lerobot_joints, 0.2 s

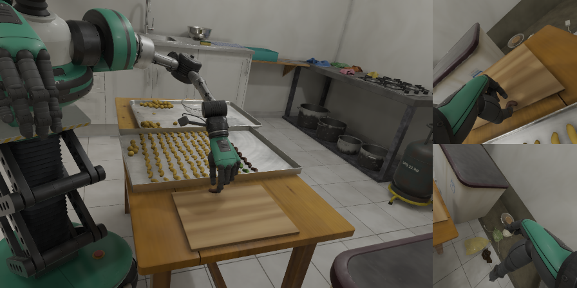R joints 96 52 -50 122 69 -105 58, 488 -167 337, 0 0 -100, 100 0 0, 96, tips 15 -12 123, 21 106 124, 4 106 125, -13 107 122, -28 104 102. L joints 28 75 -31 118 62 -47 13, 495 282 36, 0 1 -100, -91 42 0, 11, tips 15 -28 125, 15 -66 126, 6 -43 74, -10 -40 66, -22 -39 59. Torso joints 162. Base. Camera 903 -307 490, -54 74 -41, 76 63 13
{"right_j1.pos": 96.2, "right_j2.pos": 52.1, "right_j3.pos": -49.7, "right_j4.pos": 122.1, "right_j5.pos": 69.3, "right_j6.pos": -105.2, "right_j7.pos": 57.8, "right_grip.pos": 100, "right_thumb_x.pos": 14.9, "right_thumb_y.pos": -12.0, "right_thumb_z.pos": 123.1, "right_index_x.pos": 21.1, "right_index_y.pos": 105.6, "right_index_z.pos": 124.2, "right_middle_x.pos": 3.9, "right_middle_y.pos": 106.3, "right_middle_z.pos": 125.3, "right_ring_x.pos": -12.6, "right_ring_y.pos": 106.7, "right_ring_z.pos": 121.6, "right_little_x.pos": -28.1, "right_little_y.pos": 104.4, "right_little_z.pos": 102.2, "left_j1.pos": 28.4, "left_j2.pos": 75.2, "left_j3.pos": -31.1, "left_j4.pos": 117.5, "left_j5.pos": 61.9, "left_j6.pos": -47.2, "left_j7.pos": 13.2, "left_grip.pos": 12, "left_thumb_x.pos": 15.5, "left_thumb_y.pos": -28.1, "left_thumb_z.pos": 124.6, "left_index_x.pos": 15.3, "left_index_y.pos": -65.6, "left_index_z.pos": 125.9, "left_middle_x.pos": 5.8, "left_middle_y.pos": -43.1, "left_middle_z.pos": 74.2, "left_ring_x.pos": -10.2, "left_ring_y.pos": -40.2, "left_ring_z.pos": 65.8, "left_little_x.pos": -21.8, "left_little_y.pos": -39.1, "left_little_z.pos": 59.2, "t1.pos": 161.6, "forward.pos": 0.0, "left.pos": 0.0, "turn_left.pos": 0.0}

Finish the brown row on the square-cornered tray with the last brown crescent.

{"right_j1.pos": 96.2, "right_j2.pos": 52.1, "right_j3.pos": -49.7, "right_j4.pos": 122.1, "right_j5.pos": 69.3, "right_j6.pos": -105.2, "right_j7.pos": 57.8, "right_grip.pos": 100, "right_thumb_x.pos": 14.9, "right_thumb_y.pos": -12.0, "right_thumb_z.pos": 123.1, "right_index_x.pos": 21.1, "right_index_y.pos": 105.6, "right_index_z.pos": 124.3, "right_middle_x.pos": 3.9, "right_middle_y.pos": 106.3, "right_middle_z.pos": 125.3, "right_ring_x.pos": -12.6, "right_ring_y.pos": 106.7, "right_ring_z.pos": 121.6, "right_little_x.pos": -28.1, "right_little_y.pos": 104.3, "right_little_z.pos": 102.2, "left_j1.pos": 27.7, "left_j2.pos": 74.3, "left_j3.pos": -31.8, "left_j4.pos": 116.8, "left_j5.pos": 60.4, "left_j6.pos": -46.2, "left_j7.pos": 13.2, "left_grip.pos": 4, "left_thumb_x.pos": 14.5, "left_thumb_y.pos": -34.1, "left_thumb_z.pos": 124.6, "left_index_x.pos": 15.3, "left_index_y.pos": -58.6, "left_index_z.pos": 125.9, "left_middle_x.pos": 5.7, "left_middle_y.pos": -43.1, "left_middle_z.pos": 74.3, "left_ring_x.pos": -10.2, "left_ring_y.pos": -40.2, "left_ring_z.pos": 65.8, "left_little_x.pos": -21.0, "left_little_y.pos": -39.1, "left_little_z.pos": 58.4, "t1.pos": 161.6, "forward.pos": 0.0, "left.pos": 0.0, "turn_left.pos": 0.0}
